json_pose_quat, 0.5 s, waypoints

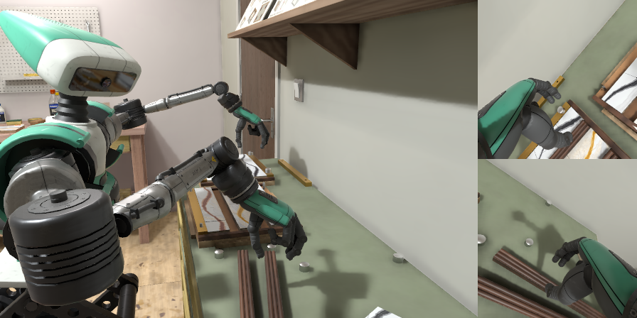R 448 -243 102, 1 0 -100, 98 -21 1, 40, tips 15 20 124, 24 76 125, 6 75 125, -10 40 65, -21 39 60. L 564 400 171, -1 1 -100, -95 32 1, 64, tips 15 -8 124, 24 -87 125, 6 -87 125, -10 -40 66, -21 -39 60. Base. Camera 242 -888 463, 20 95 -25, 98 -21 -2
{"right": {"position": [0.448, -0.243, 0.102], "rotation": [0.003, 0.777, 0.629, 0.002], "gripper": 0.040, "thumb": [0.015, 0.020, 0.124], "index": [0.024, 0.076, 0.125], "middle": [0.006, 0.075, 0.125], "ring": [-0.010, 0.040, 0.065], "little": [-0.021, 0.039, 0.060]}, "left": {"position": [0.564, 0.400, 0.171], "rotation": [0.001, 0.584, -0.812, -0.005], "gripper": 0.064, "thumb": [0.015, -0.008, 0.124], "index": [0.024, -0.087, 0.125], "middle": [0.006, -0.087, 0.125], "ring": [-0.010, -0.040, 0.066], "little": [-0.021, -0.039, 0.060]}, "base": [0.000, 0.000, 0.000]}

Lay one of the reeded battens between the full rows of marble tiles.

{"right": {"position": [0.430, -0.299, 0.078], "rotation": [-0.001, 0.788, 0.616, 0.000], "gripper": 0.032, "thumb": [0.015, 0.027, 0.123], "index": [0.024, 0.070, 0.125], "middle": [0.006, 0.071, 0.124], "ring": [-0.009, 0.040, 0.065]}, "left": {"gripper": 0.065, "index": [0.024, -0.086, 0.125]}}
